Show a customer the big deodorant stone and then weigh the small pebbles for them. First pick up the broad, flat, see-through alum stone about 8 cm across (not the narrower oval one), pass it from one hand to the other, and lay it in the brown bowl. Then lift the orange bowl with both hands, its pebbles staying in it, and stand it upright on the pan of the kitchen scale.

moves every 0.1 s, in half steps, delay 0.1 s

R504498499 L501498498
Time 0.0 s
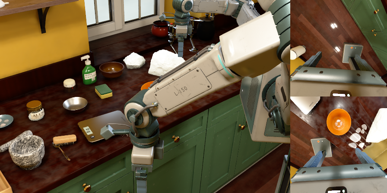C531 R542656604500600500511500599110e619619648 L502657402500600500511500599110e564544370

R504492499 L501494498
R504480499e500482500 L501480498e497482503
R504462499e500466500 L504462499e499464502
R504442499e502446500 L504442499e500446502
R504430499e506418499 L504432499e503438503
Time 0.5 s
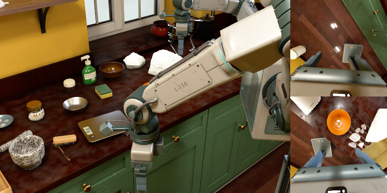C531 R542652604500600500511500599110e619616648 L501654402500600500511500599110e564542370

R504428499e508414498 L503430497e503438503
R504434499e504424499 L501434498e501438504
R504440499e500440500 L501440498e499442502
R502446500e496458501 L501446498e494444501
R502458500e492476502 L502458500e490452500
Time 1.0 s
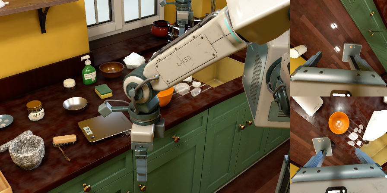C531 R542639604500600500510500599110e620601648 L502640402500600500511500599110e565530370

L502476500
hold
hold
hold
hold
R504498499
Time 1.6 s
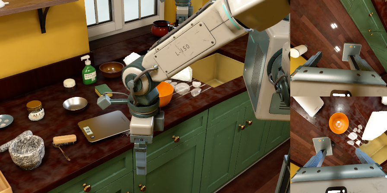C531 R542635604500600500511500599110e619598648 L501637402500600500511500599110e564524370

R499506502498504500500
R491520506496508499500e500508500
R482536512491516498500e496510501
R478554520488522495500e500512500
R472572529486528495500e496512501
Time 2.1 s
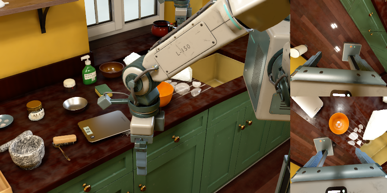C531 R540638604500600498514502599110e618599648 L502637402500600500511500599110e564524370

R471590536486534493500e500520502
R474608545486538493500e498522499
R482624554488544491500e501526498
R490636564489546490500e504526499
R504644571493548489500e506526499
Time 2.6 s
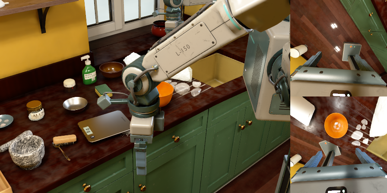C531 R534657612504599487538511592110e618603648 L502637402500600500511500599110e564524370

R518648578497548488500e512526497
R533648581502546489500e510526498
R546640582505544488500e514522497
R555628577508538490500e514518497
R560610570508534490500e514516497
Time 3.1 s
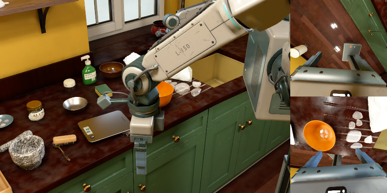C531 R538691630507598482569508572110e620609648 L501636402500600500511500599110e564524370

R557590560508528492500e512514497
R550568548506522492500e510510498
R538546532505514495500e508508498
R523522517
R512506505
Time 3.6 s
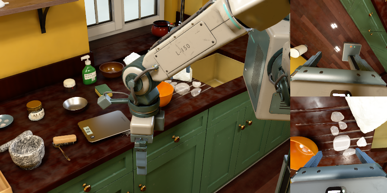C531 R547707640510598485580501560110e622611647 L502637402500600500511500599110e564524370

R506498501502500500500
hold
hold
hold
hold
R505510497500500500495
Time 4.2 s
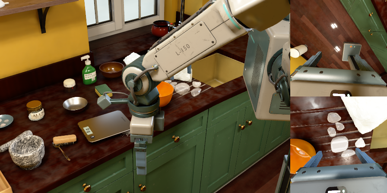C531 R548708641510598486581500559110e622611647 L502636402500600500511500599110e564524370

R507528494500498500500
R511554493500496500500
R510570491
R512572491500496500500
R508564490
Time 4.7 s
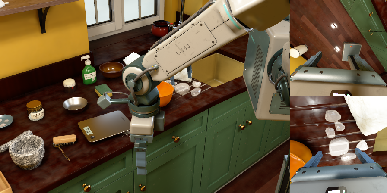C531 R550717641511598486580500560110e628628643 L502636402500600500511500599110e564524370

R506550492
R506538492502498501500
R505522495
hold
R503500497500500500500
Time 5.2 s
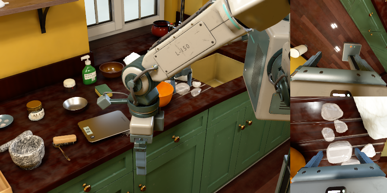C531 R551727639511598486579500562105e630644637 L501637402500600500511500599110e564524370

R502498500500500500460
R502498500500500500460
R502498500500500500460
hold
R501496498500500500460
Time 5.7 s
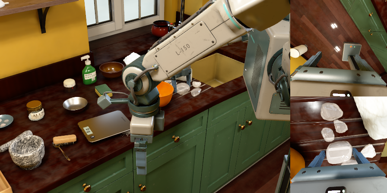C531 R551727640511598486579500562082e631644637 L502636402500600500511500599110e564524370

R501496498500500500490
R501492498500500500490
R498476500500500500490 L504498493507506503500
R492452502498500500500 L504498489513512503500
R477420491493498506500 L504500483522520507500
R463394472488496509500 L505502476527526510500
R443392441477492516500 L502504475530532515500
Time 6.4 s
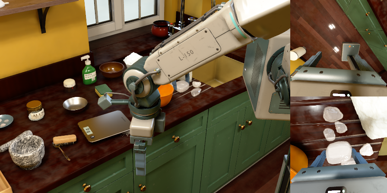C531 R549722640510598485579501562082e629639640 L502636402499600505516495599110e567528362

R431404416468490520500 L496506476533534517500
R423424399462488523500 L489506480532534521500
R417436392458486524500 L484508485532532521500
R415448391459486526500 L479510489531530526500
R414454389459486526500 L475514489529530526500
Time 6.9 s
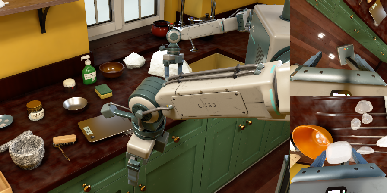C531 R535704624499594465573524564082e625635642 L500638397491595529540477589110e579554338

R419462390461488526500 L471516490529528528500
R421464391460488524500 L469518489527526529500
R421468393460488524500 L461522493528524530500e507712470
R421468393461488526500 L456528498528524530500e501664487
R421470393459488526500 L451534503528522532500e495646503
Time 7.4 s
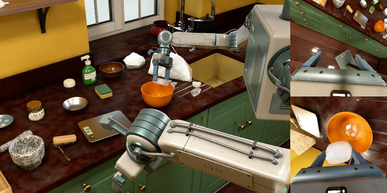C531 R518696602489579440560554559082e615658631 L494641395481584550561470573110e584594325

R420470396459488526500 L447536508529522534500
R422474397459488526500 L441544518529520536500
R424472395459488526500 L434550526531520536500
R424472395459488526500 L427560540531520534500
R424472397459486526500 L423568555533520533500
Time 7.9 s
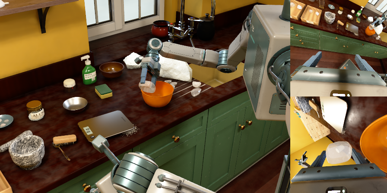C531 R502691580483556419543578545082e600676615 L482649397472566570578474556110e581629329

R425472399459486526500 L423570574532520530500
R425474400459486526500 L425572590529518528500
R428474402459488526500 L430568605528518524500
R428474402459488526500 L438564613525518521500
R427474400459488526500 L446558620525518519500
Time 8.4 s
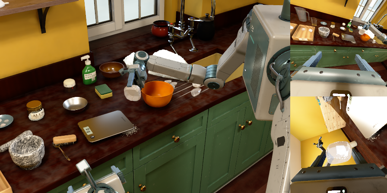C531 R485686559484526405524595522082e583687595 L465664412472543586590481539110e567667354

R427474398459488526500 L453552624524518515500
R427474398460488524500 L458546629522518513500
R428476402460488524500 L466542633521518511500
R439478416466490520500 L473536638519518510500
R451482433473492517500 L480530640519518510500
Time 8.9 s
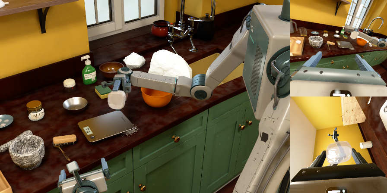C531 R470682538491496401506600495082e564687574 L455676437480524595596486523110e554683384

R471486457484494510500 L488524642518520508500
L495518645516520508500
L501514646516520507500
L508510646516520507500
L512506647516520507500
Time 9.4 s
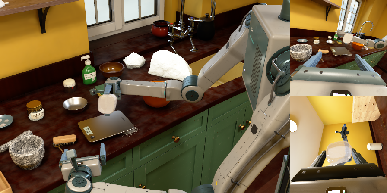C531 R463680529496483402499598483082e555684566 L451682466493510599599490508110e546687409

L518502646516522507500
L522498645516522507500
L530494643514522505500
R504496499 L535490640514522505500
L540488636514522505500
